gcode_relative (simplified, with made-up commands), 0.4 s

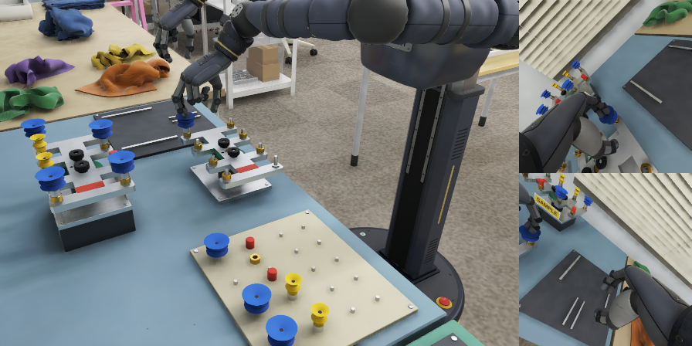R 534 -348 184, 0 0 -100, 100 0 0, 37, tips 15 21 124, 24 72 125, 6 73 125, -10 40 66, -21 39 59. L 578 -107 134, 3 -2 -100, -99 17 -3, 51, tips 15 -15 124, 24 -80 126, 7 -81 125, -10 -40 66, -21 -39 60. Base. Camera 934 791 547, -42 -74 -52, -87 49 1

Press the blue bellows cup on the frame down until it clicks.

T1 G91 G1 X0.0 Y0.0 Z0.0 A0.0 B0.0 C0.0 S36.8
T2 G91 G1 X11.6 Y65.5 Z15.4 A-0.5 B-1.3 C3.5 S28.5
T2 M100 (thumb) -0.4 -4.4 0.0
T2 M100 (index) 0.1 4.7 0.1
T2 M100 (middle) 0.5 5.7 -0.2
